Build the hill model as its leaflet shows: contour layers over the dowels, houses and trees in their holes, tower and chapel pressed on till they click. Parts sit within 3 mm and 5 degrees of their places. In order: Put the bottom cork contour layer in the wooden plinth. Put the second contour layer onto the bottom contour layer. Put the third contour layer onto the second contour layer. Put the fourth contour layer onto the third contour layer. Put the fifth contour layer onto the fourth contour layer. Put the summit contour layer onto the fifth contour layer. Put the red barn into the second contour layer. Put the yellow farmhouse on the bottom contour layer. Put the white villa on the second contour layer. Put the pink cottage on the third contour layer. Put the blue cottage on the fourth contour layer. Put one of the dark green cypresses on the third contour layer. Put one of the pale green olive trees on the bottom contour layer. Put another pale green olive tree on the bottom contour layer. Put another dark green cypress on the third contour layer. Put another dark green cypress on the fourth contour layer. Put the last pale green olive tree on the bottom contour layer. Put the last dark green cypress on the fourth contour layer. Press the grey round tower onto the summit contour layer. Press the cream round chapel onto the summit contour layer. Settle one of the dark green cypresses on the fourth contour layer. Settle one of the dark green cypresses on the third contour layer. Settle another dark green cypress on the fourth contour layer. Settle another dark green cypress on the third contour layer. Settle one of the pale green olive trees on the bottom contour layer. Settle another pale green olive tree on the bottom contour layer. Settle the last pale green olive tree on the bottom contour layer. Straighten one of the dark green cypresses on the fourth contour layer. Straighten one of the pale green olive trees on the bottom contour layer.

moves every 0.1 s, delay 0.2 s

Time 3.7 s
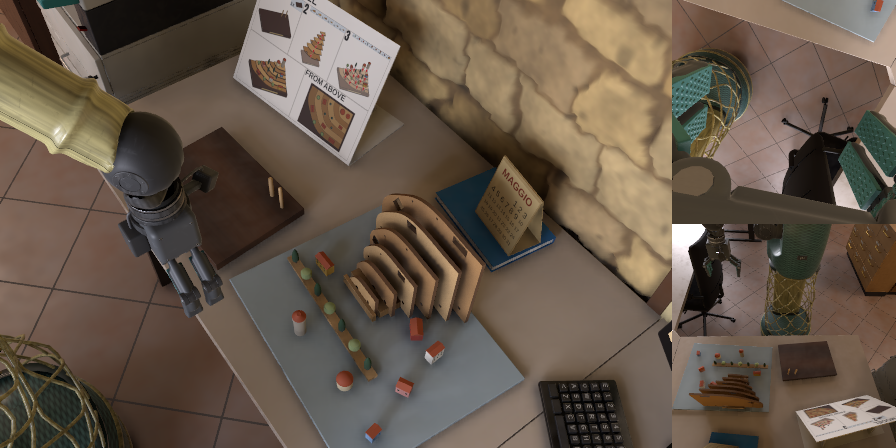C554 R453694362499600500556501417112e357563371

R498499501
R499499502
hold
hold
hold
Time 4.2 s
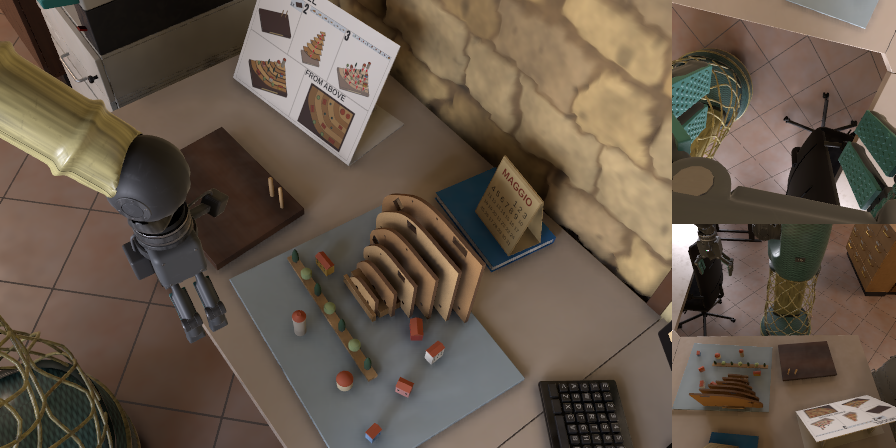C554 R454693358499600500553500415112e359563371

hold
hold
R506502504500497500460
R514506507501494500460
R524510511502491500460
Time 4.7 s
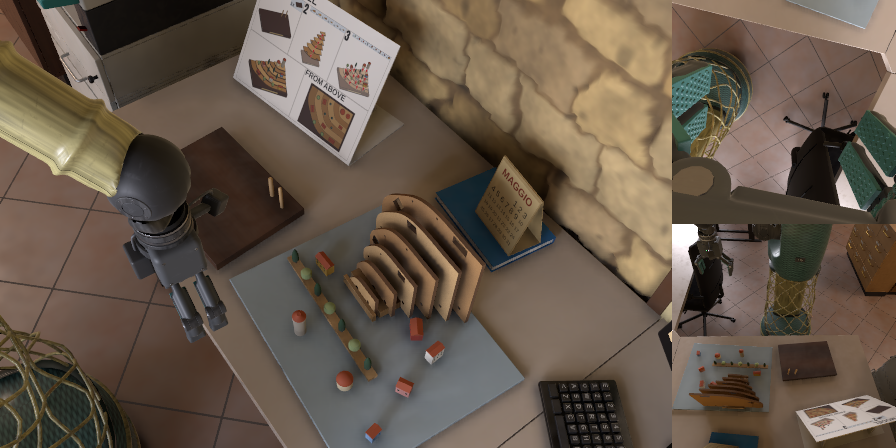C554 R455694359499600500555500416112e360563371

R531513515502488499460
R536514518502485499460
R538515520502484499460e542509488
R540517520503483499475e543512489
R541517520503483499500e543514487
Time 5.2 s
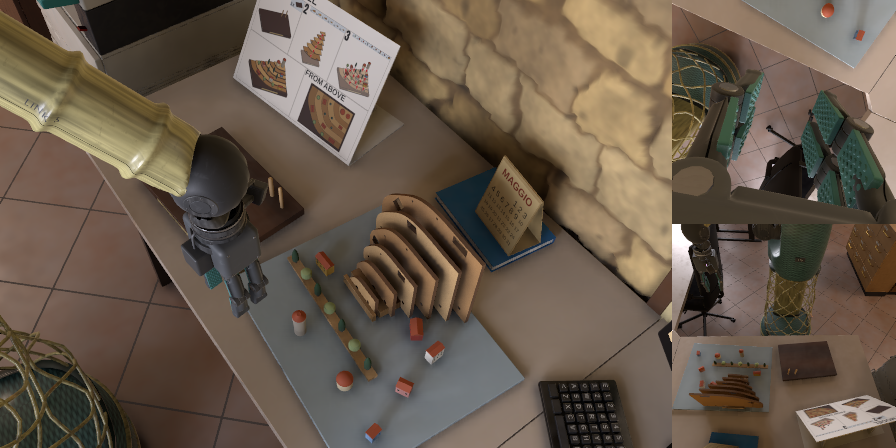C554 R474702369499600503576503435023e379566364

R540516520503483499500e543515486
R540516520503483498500
R540516521503483498500
R540516521503483499500
R540517520503483499500
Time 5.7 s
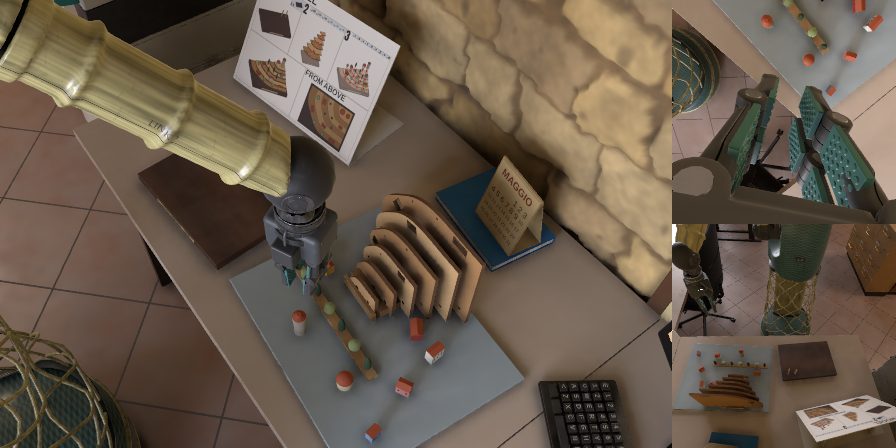C554 R497711380498600508593505463022e404576359

R540517520503483498500e538526494
R540516520503484498500
R540516521503483498500
R540516520503483499500
R540517520503483499500
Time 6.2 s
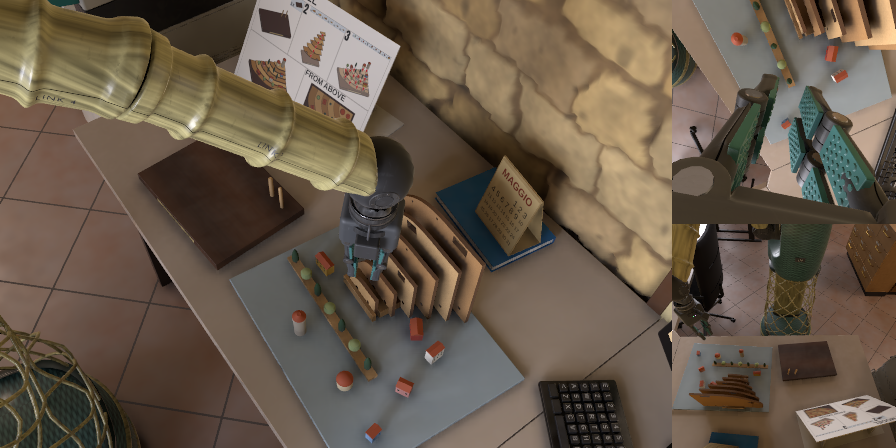C554 R519720392496599512600505495022e426591355

R540517520503483498500
R540516521503483498500e533538503
R540516521503484499500e532541506
R540516521503483499500e531544507
R539517520503483498500
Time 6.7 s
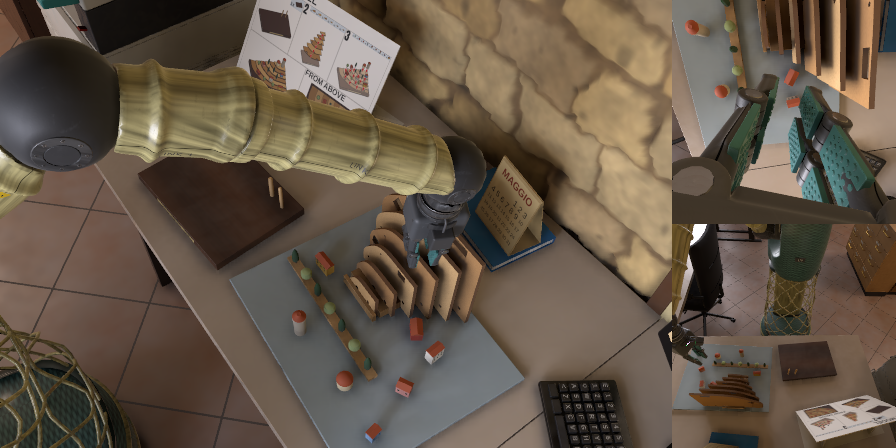C554 R539729402492599515597504524022e445612356

R538517519503484498500
R532516517503486499500
R525516514502489499500
R516513510501493499500
R509509506501496499500
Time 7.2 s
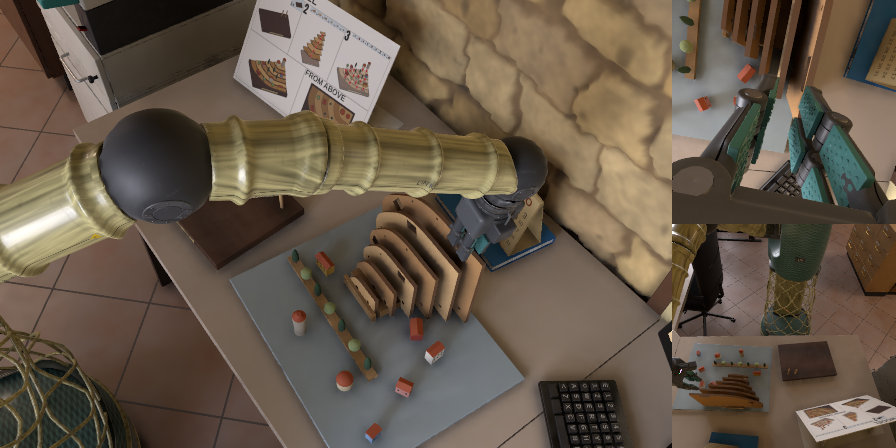C554 R559739412488598517586502551022e459638362

hold
R500500502
R499499501
hold
hold
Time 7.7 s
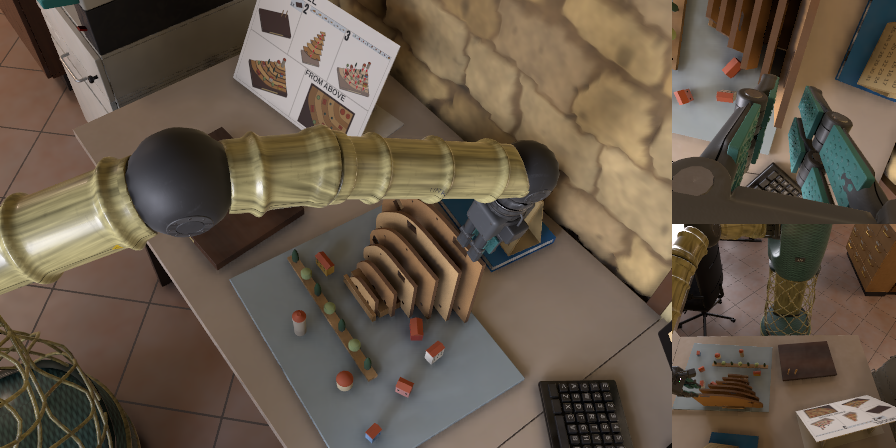C554 R560741413488598517585501553022e461643363

R500502501
R500505502
R500509503
R501512502501500499500
R500515501
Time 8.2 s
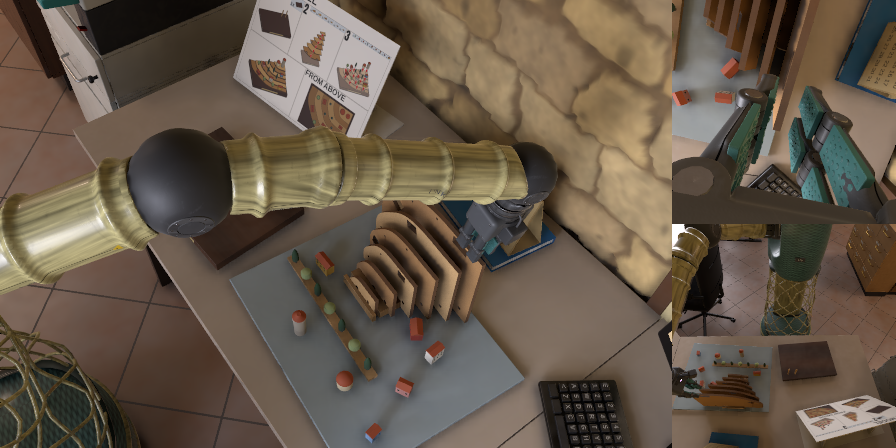C554 R560743414488598517585501553022e461644364

R499517500500500500500
R500518500
R500517501
R499513500
R499509500
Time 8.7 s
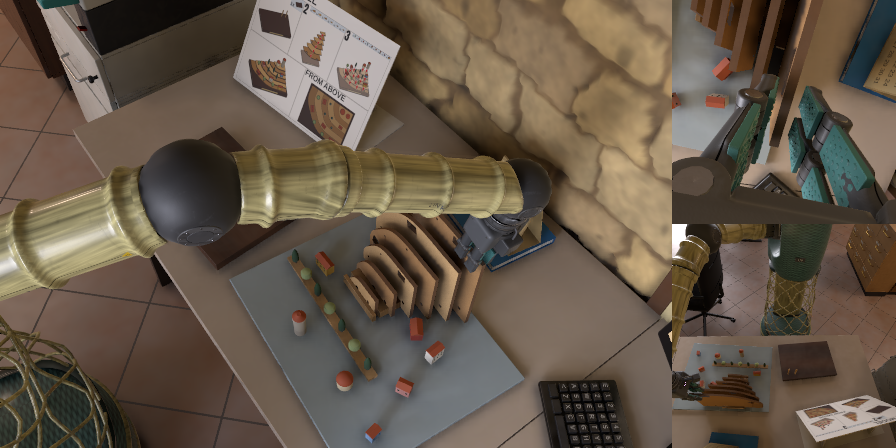C554 R561753414489598518585500553022e463650364

hold
hold
R500499500500500500478
hold
hold
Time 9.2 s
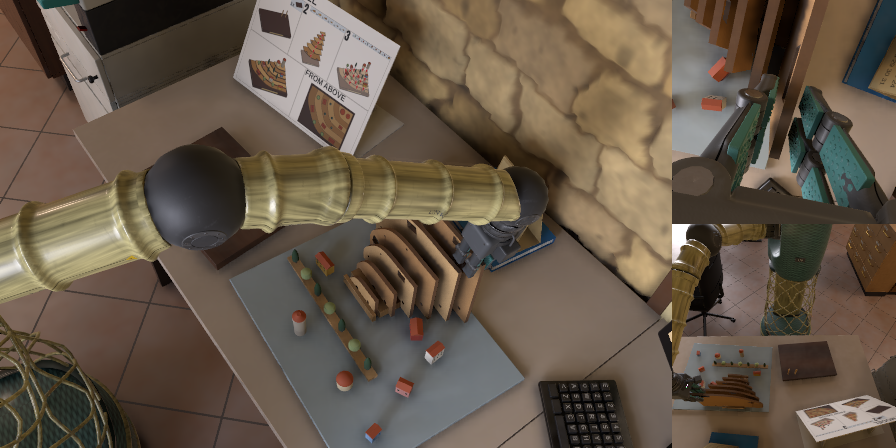C554 R561755414489598518585500553022e463651364

R499500501
R499499501
R499496501
R499491500
R499484500
R499479500
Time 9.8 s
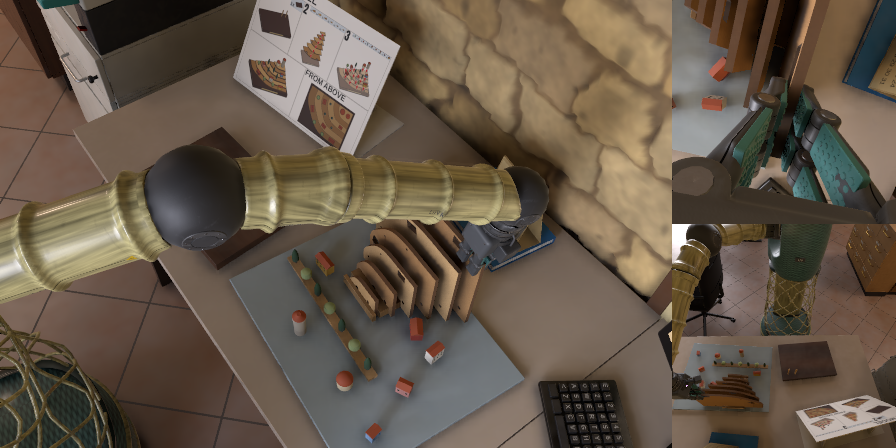C554 R561754414489598518585500553008e463650364

R499479501
R499483501
R500489500
hold
hold
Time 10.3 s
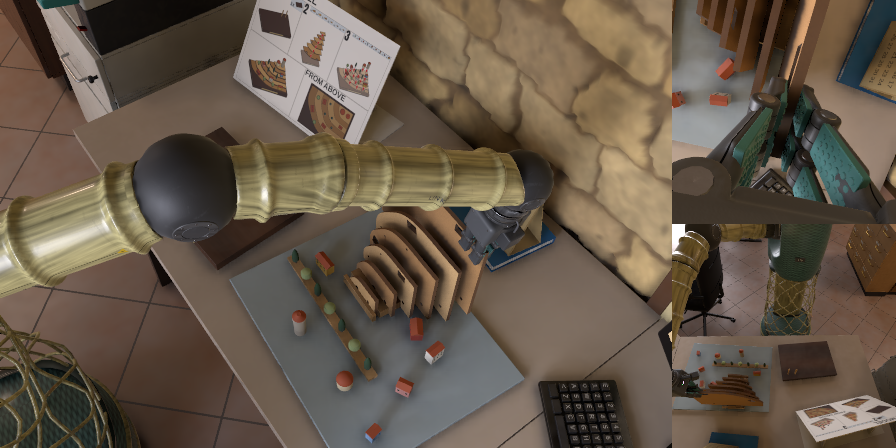C554 R561745414489598517585500553008e462645364

hold
R499491501
R499480501
R499468500
R498460500
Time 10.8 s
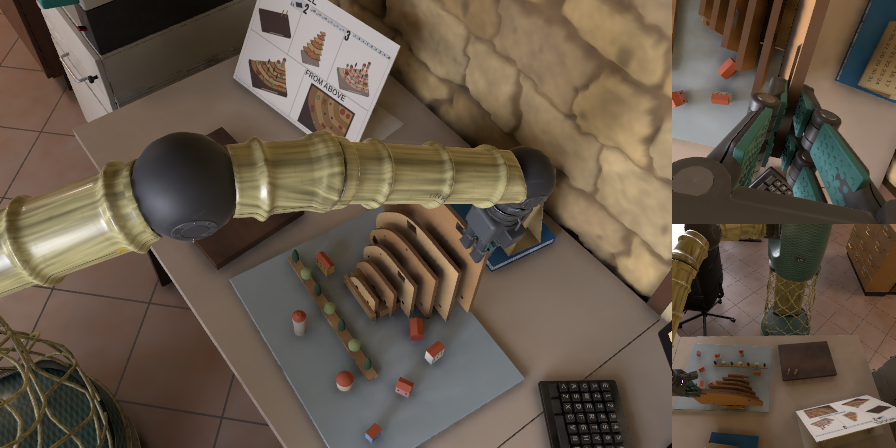C554 R561741414489598518585500553008e461643363

R496457501501500499500
R493459503503500497500
R486466505505500495500e481460488
R479475506506499492500e477455483
R472485508508498489500
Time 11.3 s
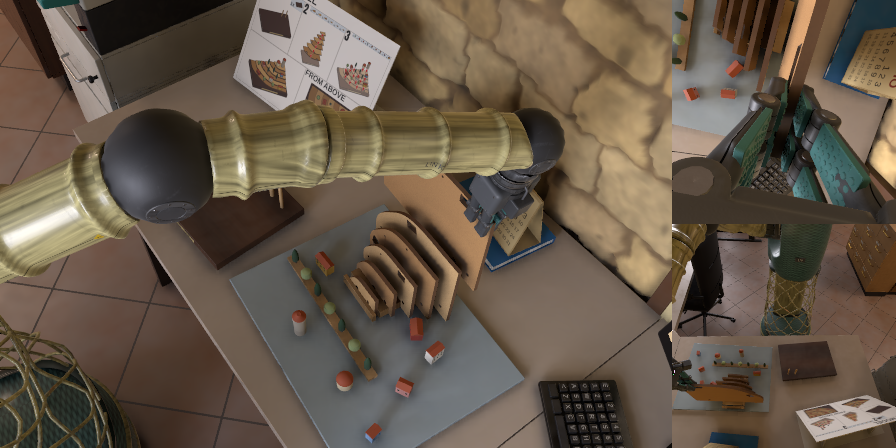C554 R559722414493598521585495553008e454627359

R468492509510498487500
R466496510511499487500
R465496511511498487500
R464496511510498486500
R464496511510498486500
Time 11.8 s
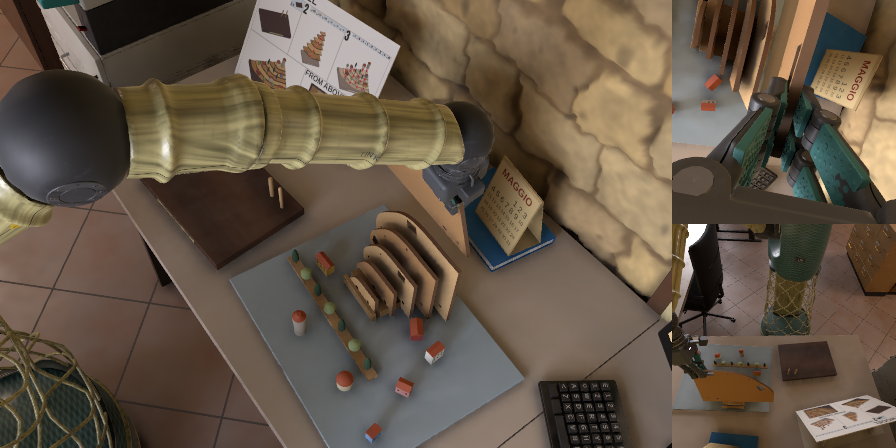C554 R542716419515592537579467551008e441605342

R464497510510498487500
R465499510511498487500
R464504511510498487500
R462508512509498488500
R460514512509498489500
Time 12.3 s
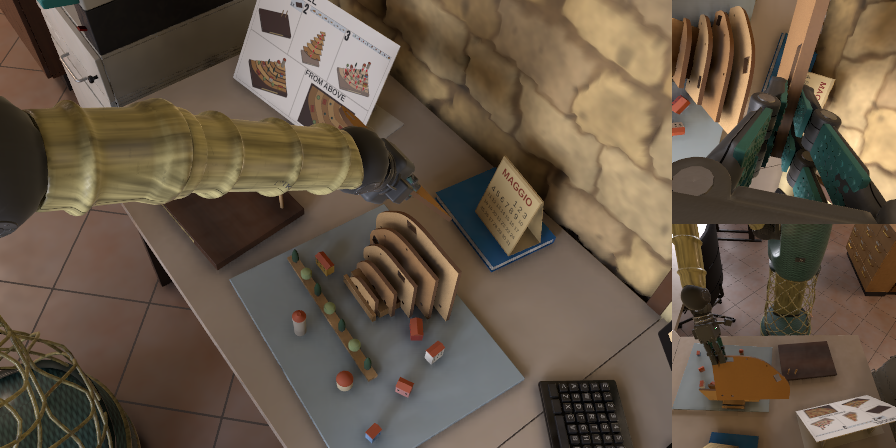C554 R523715425537575554565437543008e433598325

R459520512508498490500
R459524512507499491500e514517490
R458527513507499491500
R457527514507498491500
R457527513507498491500
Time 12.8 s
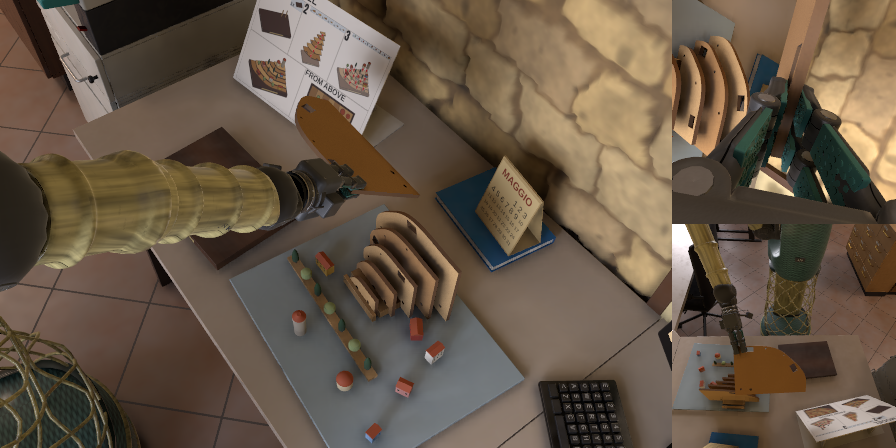C554 R500725431550558565549420534008e438605319

R457527512507498491500e526532509
R457528512507498490500e528536515
R457528513507498490500e528539522
R457528514507498491500e528542528
R457527513507499491500e528546534
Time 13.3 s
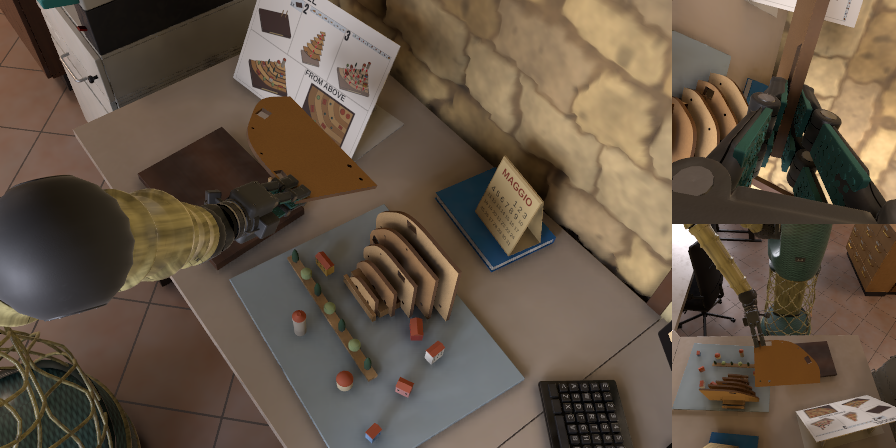C554 R476740437557539573533408523008e452622328

R456527513507499490500e527551539
R457528513507498490500e523555545
R458529513507498491500e520557545
R460528512507498491500e515559546
R465526511506499492500e510555542
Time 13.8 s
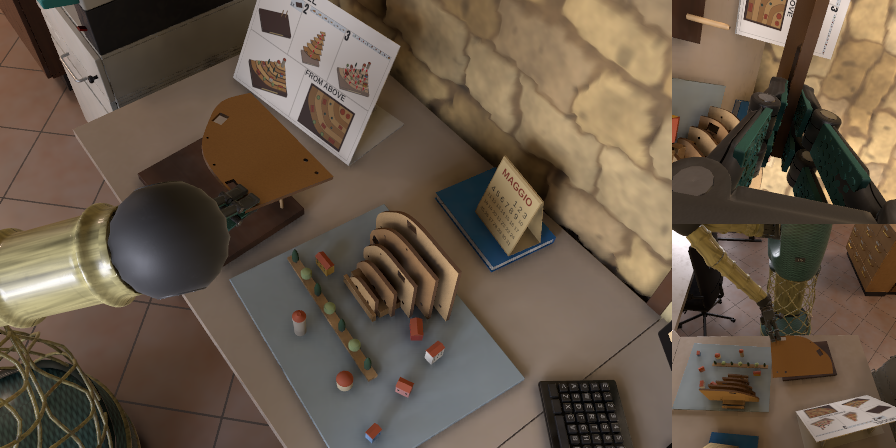C554 R452755443561518577516402511008e465649350

R473525508504499494500e506546533
R481524506503499496500e503538526
R490520503502499497500e501527518
R497517501e501518509
R499512501e501511504
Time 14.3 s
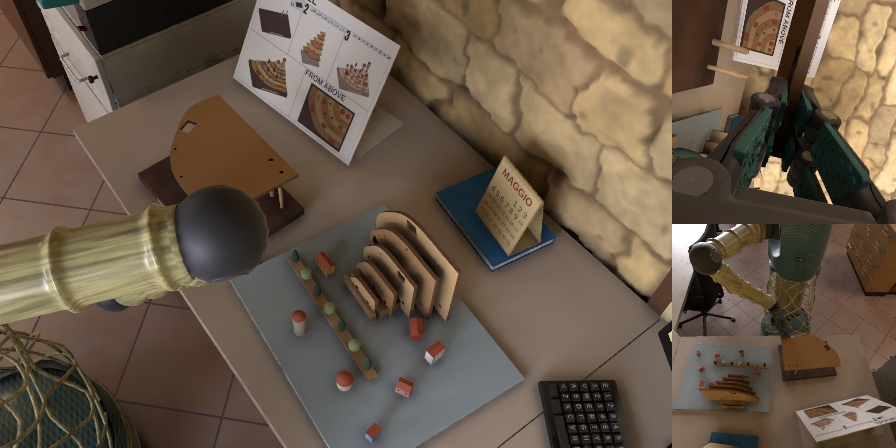C554 R437769447561504579504400502008e468672367

R499508500e501507502
R500504500e500505501
Re500502500
hold
hold
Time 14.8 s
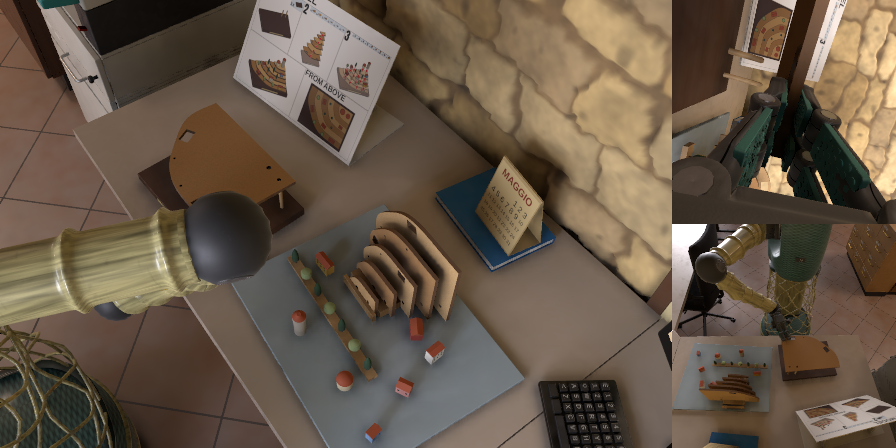C554 R437774448561504579504400502008e468676368

R499502501
R499505501501500499500
R500508501
R500510500501500499500
R499509500
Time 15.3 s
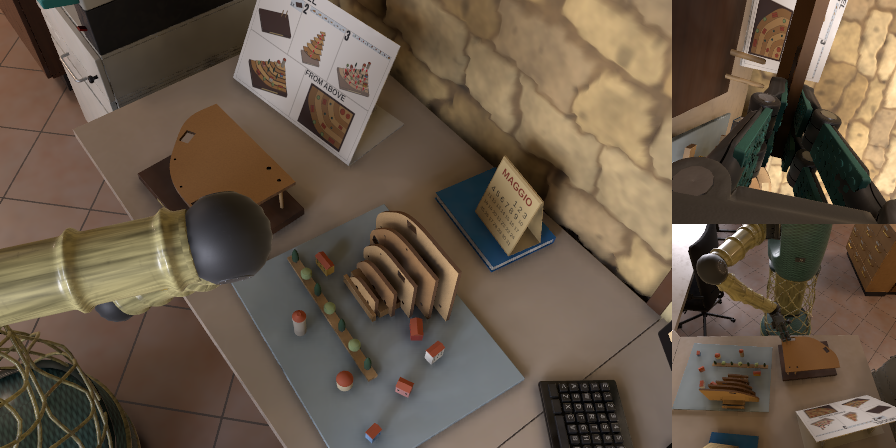C554 R437776448561503579503400502008e468678370

R499508500501500500500
R500507501e501510498
R500507500e501509498
R500506500
R499506500
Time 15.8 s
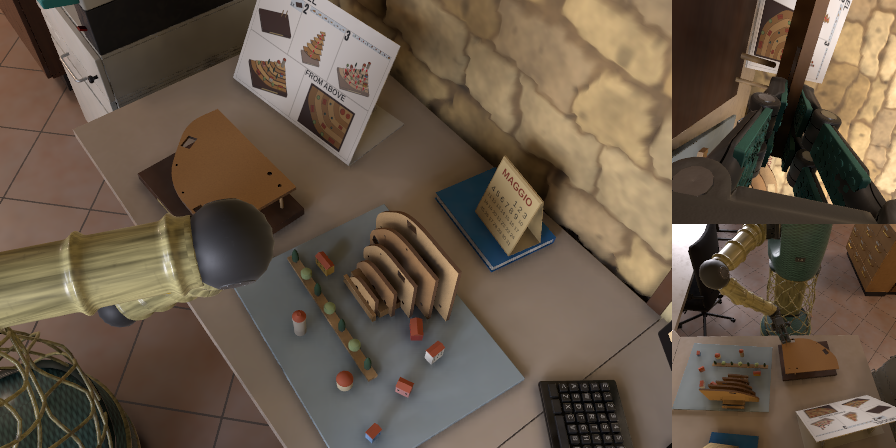C554 R437781448561502579502400501008e468683370

R499505500
R500504500
hold
hold
hold
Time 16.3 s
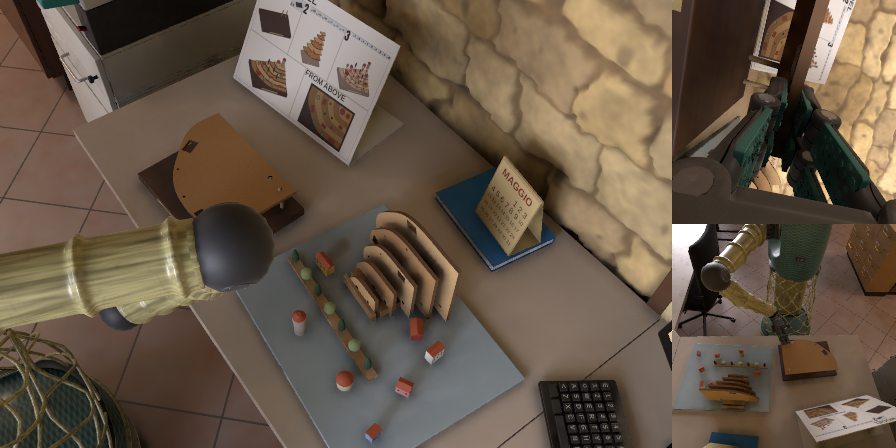C554 R437783448561503579503400501008e468686371

R499503500
R500507500500500500500
R500510500499500501500
R500511500499500502500
R500513501499500502500
R500513501499500502500
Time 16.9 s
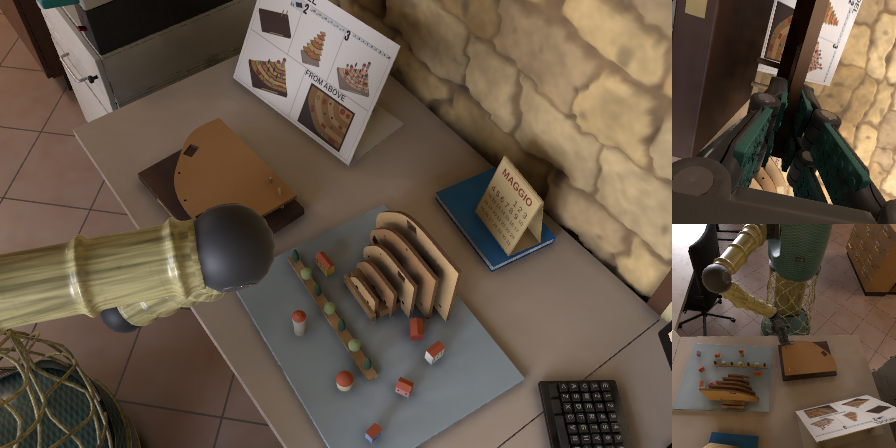C554 R437787448561504579504400502008e467688372

R500511500e501508498
R500508500499500502500
R500504500
hold
hold
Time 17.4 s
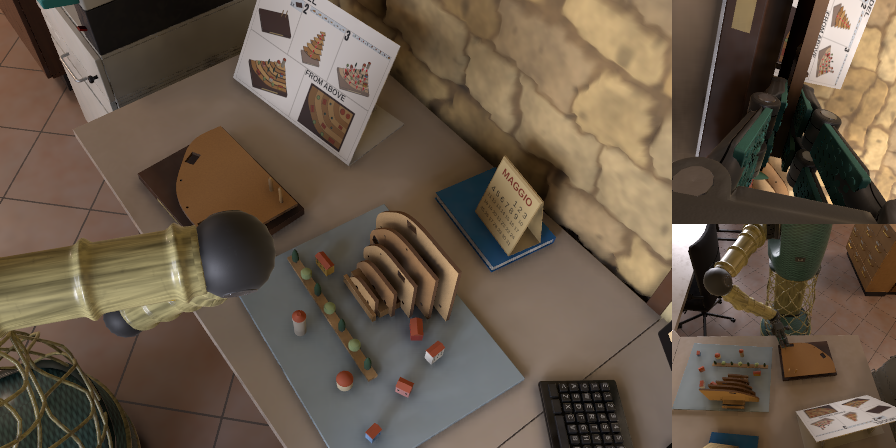C554 R437792448560507579506400504008e467691372

hold
R500500501500500500510
R500500501500500500504
hold
hold
R497499498
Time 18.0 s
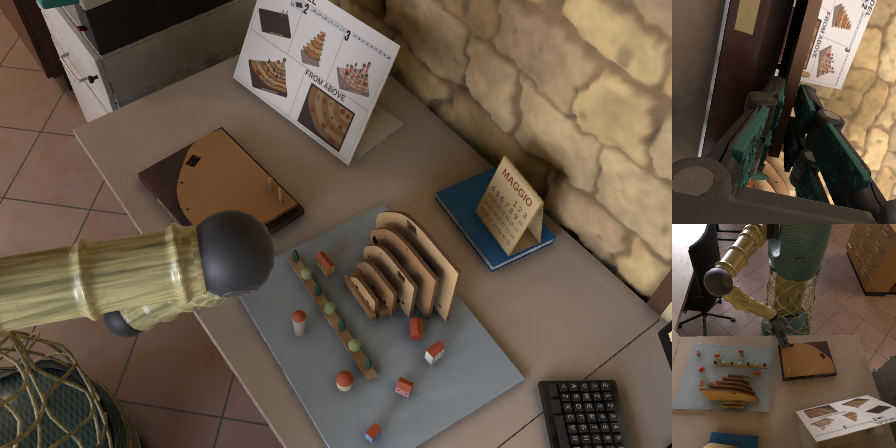C554 R437793448561507579506400504012e467692373

R494499495
R489500491
R486500488
R486500489e500509497
R488500491
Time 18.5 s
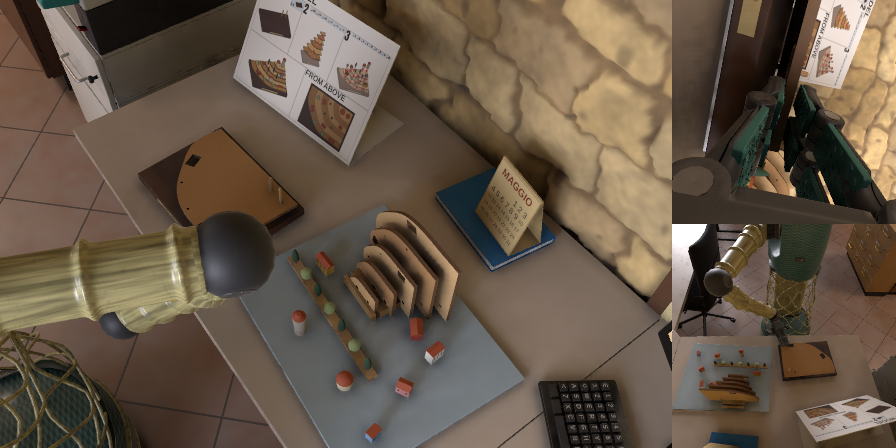C554 R433792444560507579506400504012e467693373

R492500494
hold
R499500500
hold
hold
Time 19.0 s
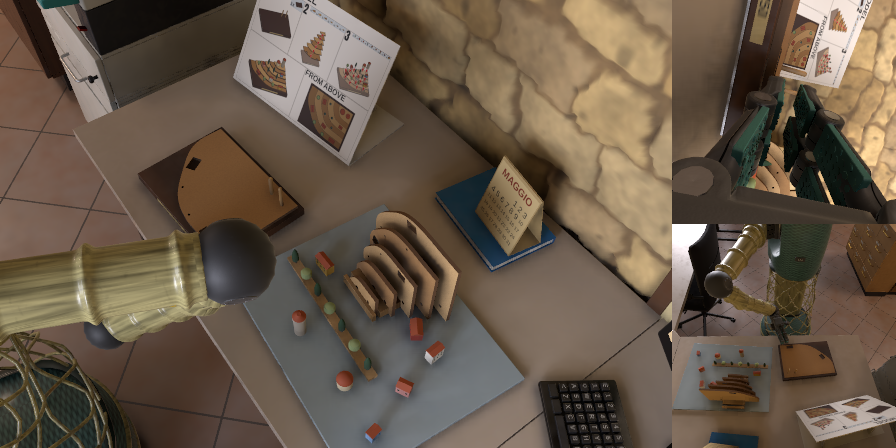C554 R429792442561507579506400504012e467695372

R500494500500500500510
R500488499
R504482498499500502500
R510478497497500503500
R518475495496499506500e503455475
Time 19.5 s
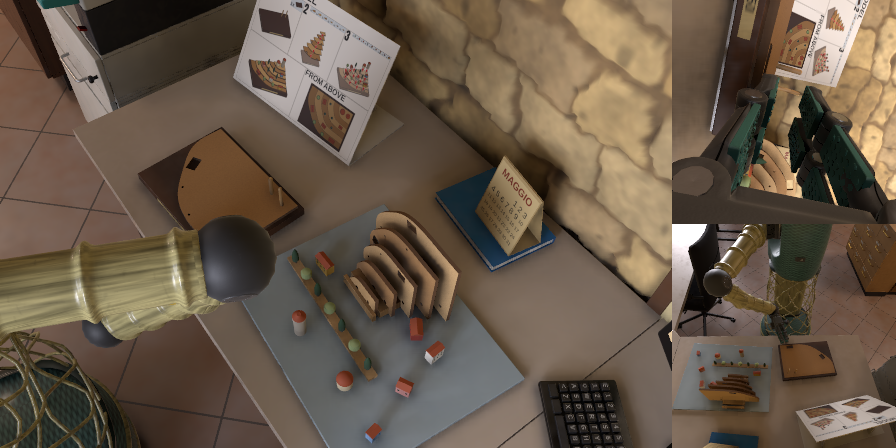C554 R431787441560509579508400505022e468690370

R525474494496497508500e502444465
R532475493494496510500e497436461
R537477492493495512500
R540480491493494513500
R542483490493494514500
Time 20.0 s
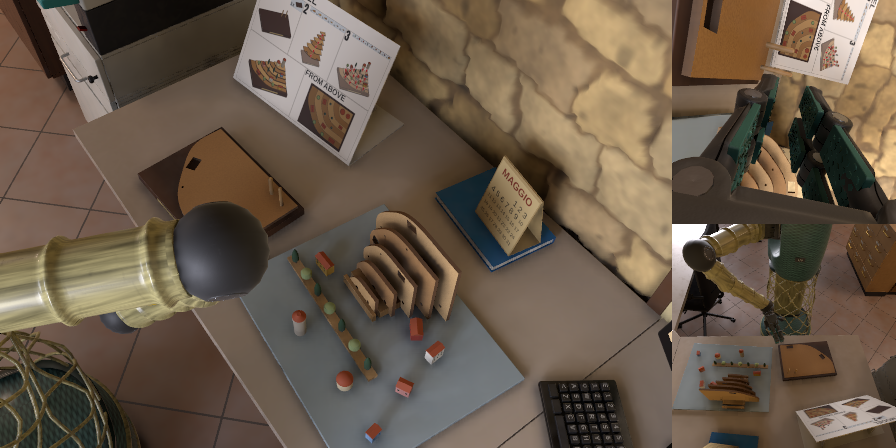C554 R445775438553525581522404515022e467659352

R543485490493495514500e482450457
R544486490493496514500e482460457
R544487490493497515500e483469461
R544488490492499514500e485477464
R544489490492500513500e488485467
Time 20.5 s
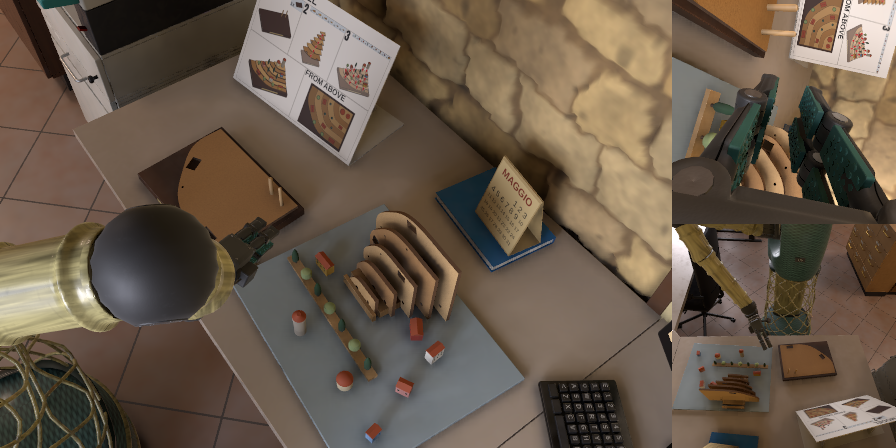C554 R469767433536547580545415530022e459634329

R544488490491501513500e490491470
R544488489490502512500e492494476
R543488489489503512500
R543489490488504511500
R544488490488504510500
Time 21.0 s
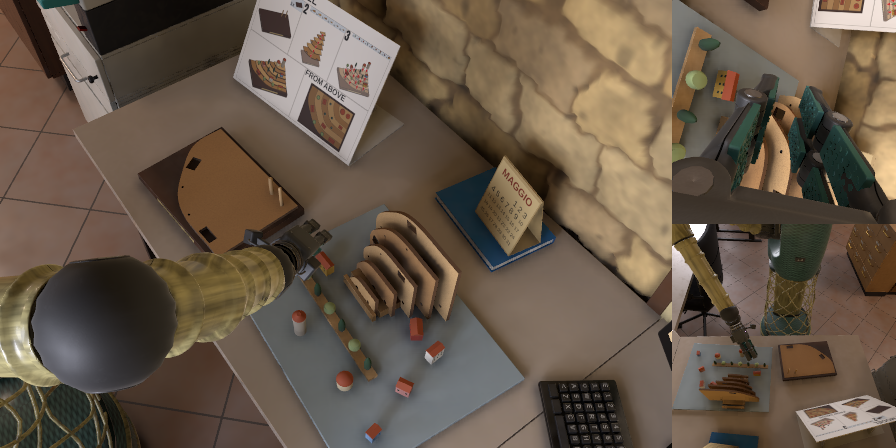C554 R497760427523570568565437542022e454630313

R544488490487504510500
R544488490486504510500
R543488491486503510500
R543488491486503510500
R543489490486503511500
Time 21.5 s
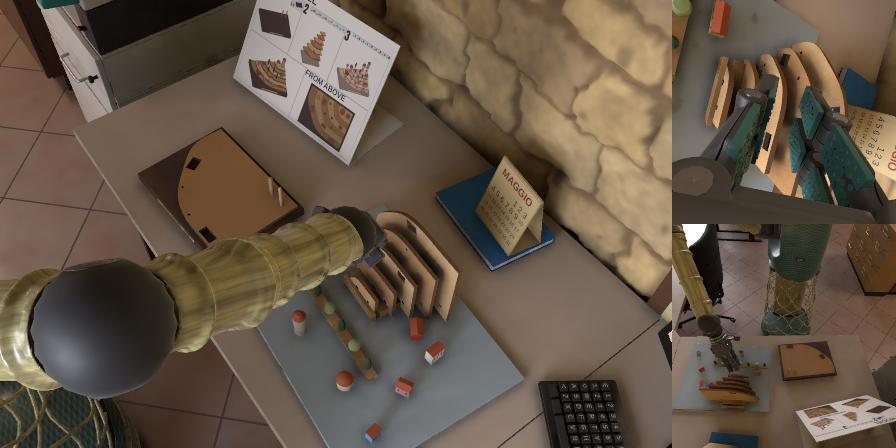C554 R521753421512588546578463550022e455631316

R543489490487502511500
R542490491490501511500
R539492492492501511500
R533495493493501510500
R526498495494500507500
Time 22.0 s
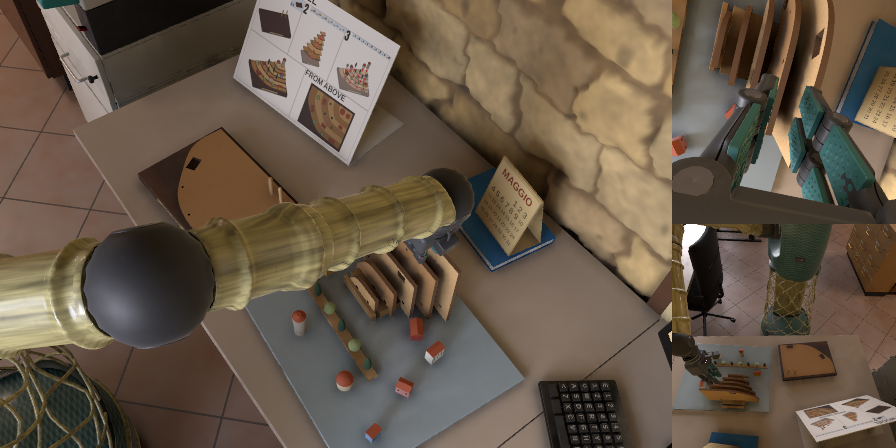C554 R543748416494596529584489553022e462640332

R517501497496500504500
R509503498498500502500
R503502499499500501500
hold
hold
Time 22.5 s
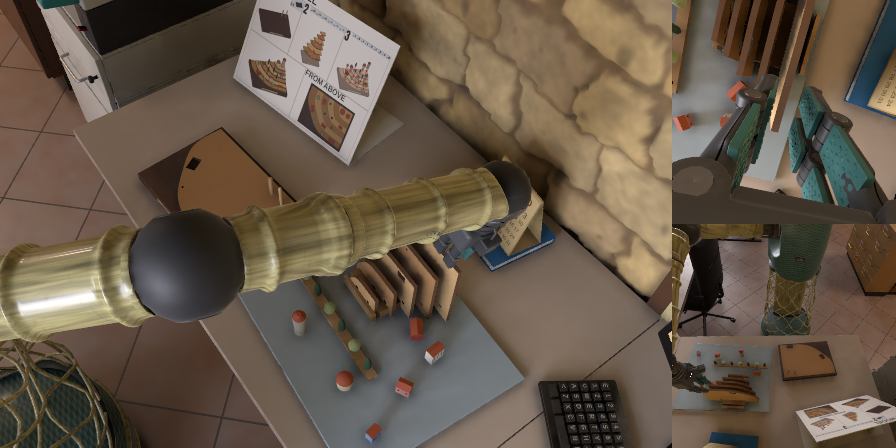C554 R552749414486596522585500553022e465649341

hold
hold
hold
R500502500
R500505500
R500510501
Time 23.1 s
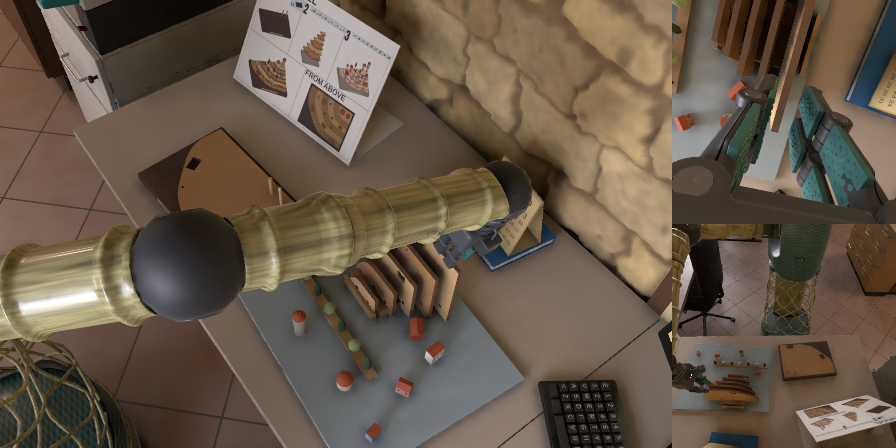C554 R552749414486596522585500553022e465649341

R500513501
R499515501
R499516500
R499517500
R500516500
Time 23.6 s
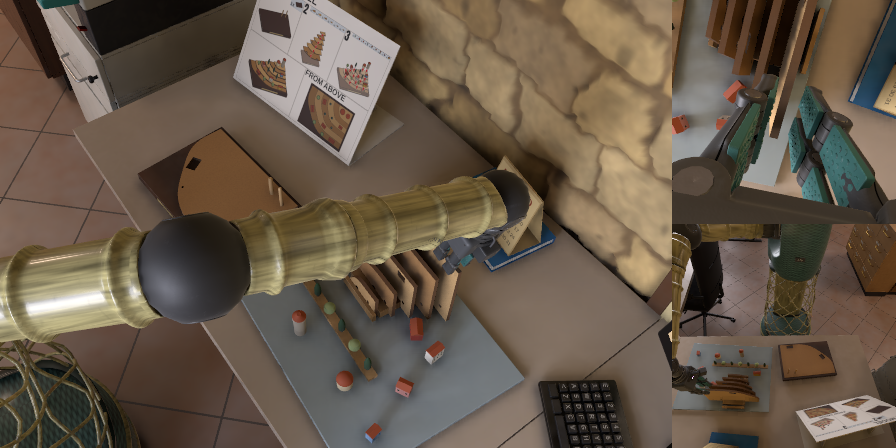C554 R552755414486596522585500553022e466653342

R499513501
R499509501
R499504500
hold
hold
